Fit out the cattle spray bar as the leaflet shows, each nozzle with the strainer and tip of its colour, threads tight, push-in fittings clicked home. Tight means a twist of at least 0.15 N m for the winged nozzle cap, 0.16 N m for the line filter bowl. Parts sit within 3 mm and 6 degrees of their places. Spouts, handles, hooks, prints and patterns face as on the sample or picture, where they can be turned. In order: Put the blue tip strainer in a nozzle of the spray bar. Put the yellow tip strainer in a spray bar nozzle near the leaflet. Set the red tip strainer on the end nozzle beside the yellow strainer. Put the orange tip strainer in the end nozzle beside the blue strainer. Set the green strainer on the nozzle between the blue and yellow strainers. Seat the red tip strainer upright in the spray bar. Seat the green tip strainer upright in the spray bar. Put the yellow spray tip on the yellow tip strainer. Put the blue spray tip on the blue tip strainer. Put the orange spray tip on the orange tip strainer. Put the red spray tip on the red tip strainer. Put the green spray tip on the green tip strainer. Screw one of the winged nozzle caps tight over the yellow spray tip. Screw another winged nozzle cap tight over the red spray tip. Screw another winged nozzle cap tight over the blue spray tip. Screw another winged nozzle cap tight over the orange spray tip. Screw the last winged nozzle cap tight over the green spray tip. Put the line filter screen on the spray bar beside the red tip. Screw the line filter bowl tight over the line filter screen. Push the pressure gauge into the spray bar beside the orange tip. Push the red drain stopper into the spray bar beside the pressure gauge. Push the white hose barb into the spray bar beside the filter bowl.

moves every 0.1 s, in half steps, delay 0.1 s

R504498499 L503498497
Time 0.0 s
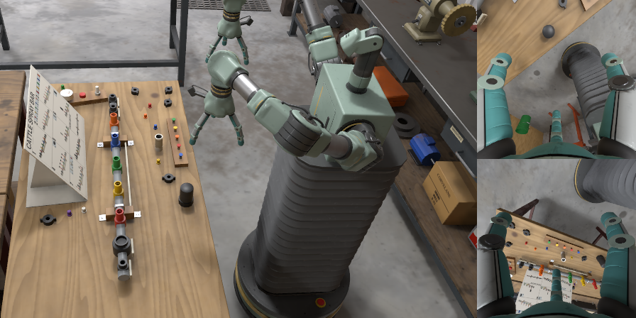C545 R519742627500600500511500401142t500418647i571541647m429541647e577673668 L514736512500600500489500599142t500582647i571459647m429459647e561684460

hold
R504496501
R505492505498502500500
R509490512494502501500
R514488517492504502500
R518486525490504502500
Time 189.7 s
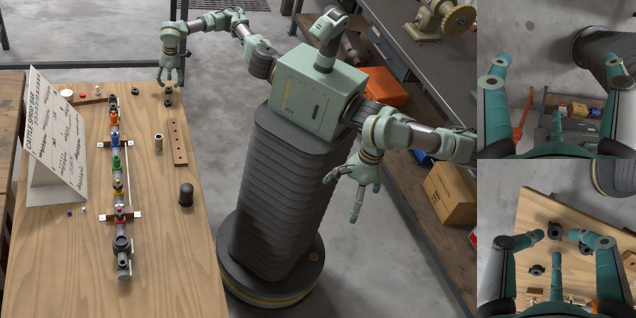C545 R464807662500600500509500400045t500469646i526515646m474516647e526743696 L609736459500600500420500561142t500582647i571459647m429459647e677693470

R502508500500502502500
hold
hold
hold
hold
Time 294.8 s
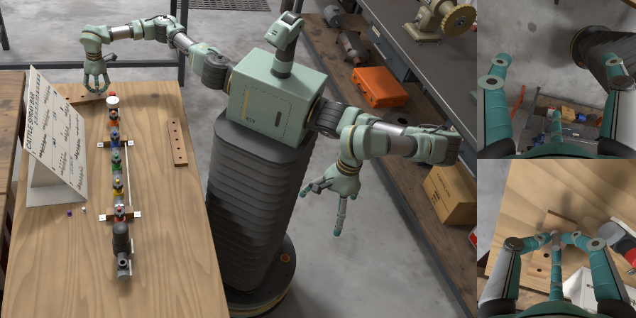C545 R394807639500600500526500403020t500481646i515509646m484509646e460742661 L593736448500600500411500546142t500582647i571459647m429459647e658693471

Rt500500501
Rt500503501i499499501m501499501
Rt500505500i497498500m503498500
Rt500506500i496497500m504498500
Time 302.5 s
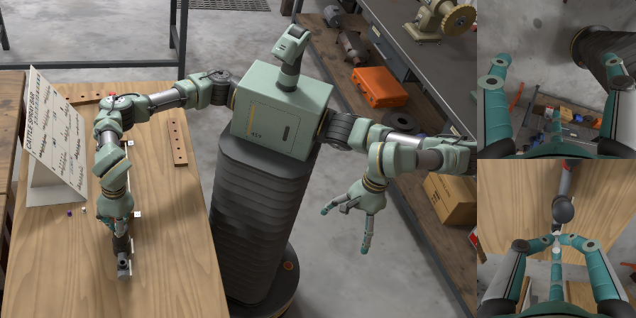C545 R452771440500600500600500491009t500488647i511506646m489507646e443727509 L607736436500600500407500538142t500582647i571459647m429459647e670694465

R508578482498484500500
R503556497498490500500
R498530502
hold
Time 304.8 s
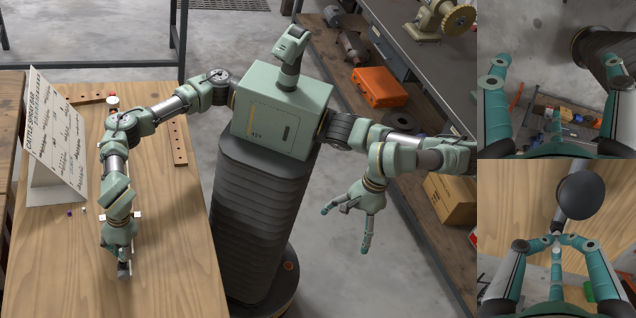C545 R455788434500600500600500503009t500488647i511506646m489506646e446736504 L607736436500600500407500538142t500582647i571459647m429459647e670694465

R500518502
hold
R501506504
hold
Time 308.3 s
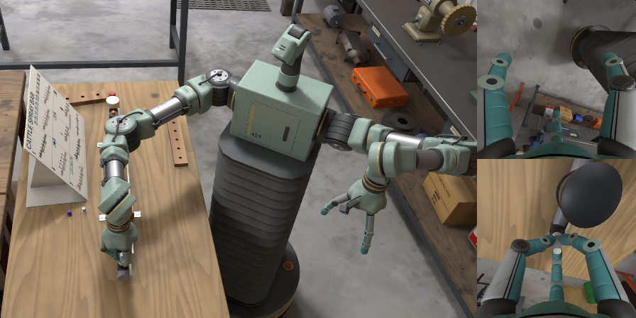C545 R455793434500600500600500503010t500489646i511507646m487508646e446739504 L607736436500600500407500538142t500582647i571459647m429459647e670694465

Rt500498499
Ri501500499m500500499
R501496504t500495501i503502500m498501500
R501484504t500486501i512507501m488506500
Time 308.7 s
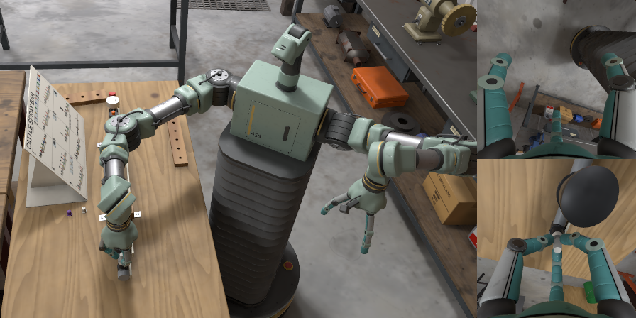C545 R454792434500600500600500503015t500487645i513508645m485510646e446739504 L607736436500600500407500538142t500582647i571459647m429459647e670694465

R501466504t500477501i519511501m479511500
R501438504t500472501i524514501m476513500
R501414506t500471501i526514501m475514501
R505394513t500477500i521512500m482510500
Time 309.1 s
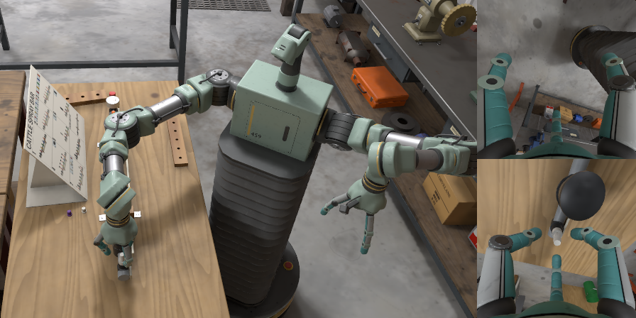C545 R454785434500600500600500503063t500460646i533519646m465521646e446736504 L607736436500600500407500538142t500582647i571459647m429459647e670694465

R510384524
R518388543t500494500m495503500
R528398561e483448526
R537422582
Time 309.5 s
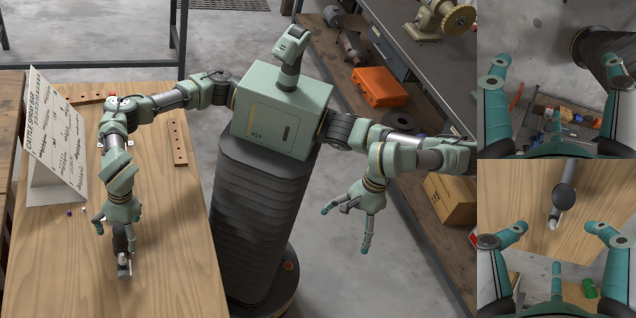C545 R457766438500600499600500503099t500442647i549529646m451529646e445723506 L607736436500600500407500538142t500582647i571459647m429459647e670694465

R542446597
R543472601
R539490594
R529506567
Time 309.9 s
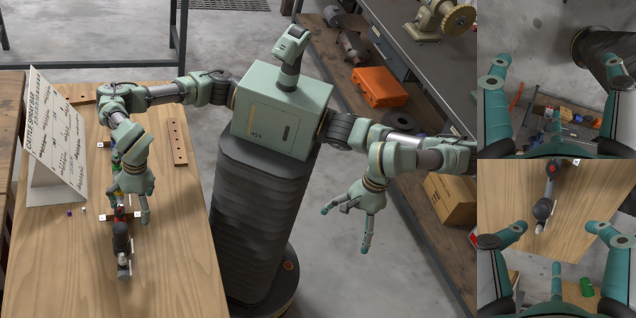C545 R464757454499600499600501503100t500442647i550529646m450529647e439719516 L607736436500600500407500538142t500582647i571459647m429459647e670694465

R517516541
R508514519
hold
hold
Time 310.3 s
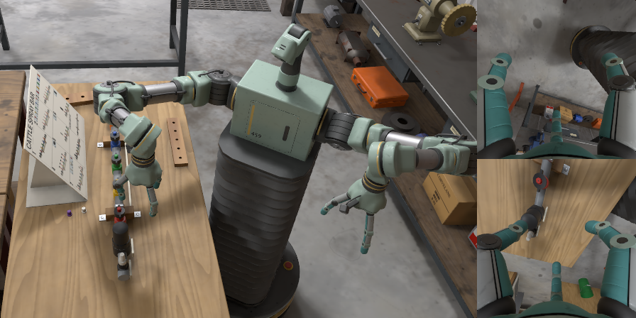C545 R467759461500600500600500503100t500442647i550529646m450529647e435722520 L607736436500600500407500538142t500582647i571459647m429459647e670694465

hold
hold
hold
hold
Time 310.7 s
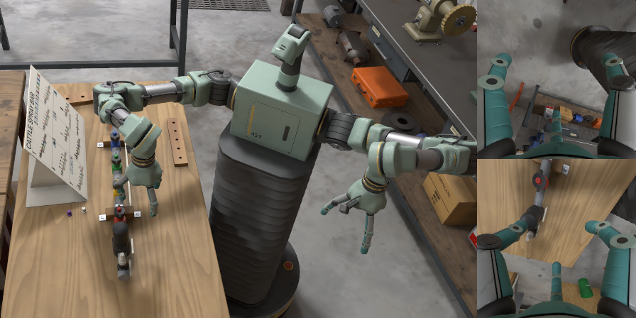C545 R467759461500600500600500503100t500442647i550529646m450529647e435722520 L607736436500600500407500538142t500582647i571459647m429459647e670694465

hold
hold
hold
hold
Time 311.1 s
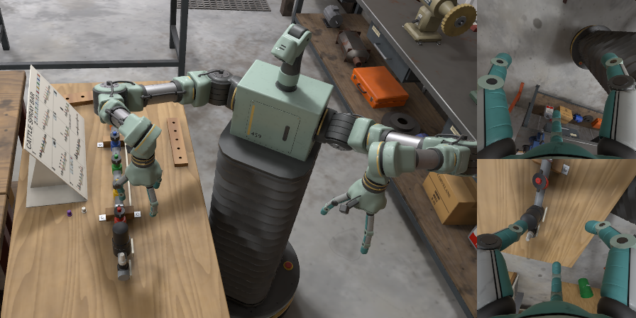C545 R467759461500600500600500503100t500442647i550529646m450529647e435722520 L607736436500600500407500538142t500582647i571459647m429459647e670694465

done
